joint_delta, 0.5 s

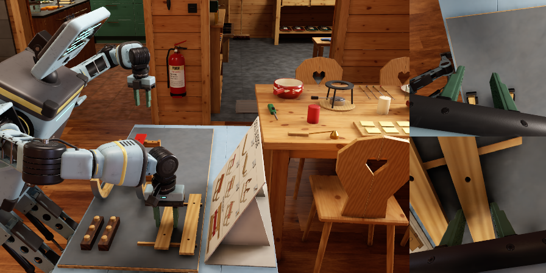R joints 135 48 -117 88 -79 74 -53, 569 -327 31, 1 1 -100, -100 1 -1, 42. L joints 142 73 -93 128 107 -100 -54, 382 326 168, 0 -1 -100, 94 -34 0, 44. Torso joints 358. Base. Camera 746 -1314 777, -5 91 -42, 100 5 -1

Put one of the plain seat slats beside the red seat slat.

R522502512505511529501487 L500501500500500500500500 B500500500
